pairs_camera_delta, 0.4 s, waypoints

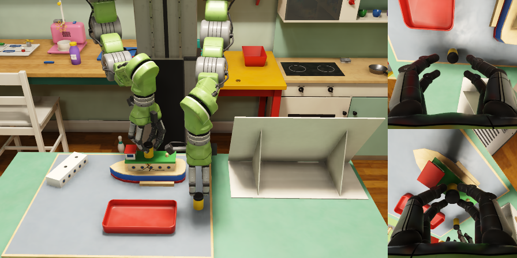R -145 49 1213, 0 85 52, 74 -35 57, 18, tips 18 -17 147, 18 17 147, -18 17 146, -18 -17 146. L 14 156 1097, 0 85 52, -1 -52 85, 51, tips 19 33 147, 18 -33 147, -18 -34 146, -18 33 147. Base. Camera 1585, 0 -85 -52

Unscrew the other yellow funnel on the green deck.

R: position x=+1 y=+1 z=+0 rotation rx=+0.2 ry=+44.7 rz=+27.5 grip=-1 thumb thumb_x=+0 thumb_y=+0 thumb_z=+0 index index_x=+0 index_y=+0 index_z=+0 middle middle_x=+0 middle_y=+0 middle_z=+0 ring ring_x=+0 ring_y=-1 ring_z=+0 | L: position x=+0 y=+0 z=+0 thumb thumb_x=+0 thumb_y=+0 thumb_z=+0 index index_x=+0 index_y=+0 index_z=+0 middle middle_x=+0 middle_y=+0 middle_z=+0 ring ring_x=+0 ring_y=+1 ring_z=+0 | base forward=+0 left=+0 turn_left=+0.0
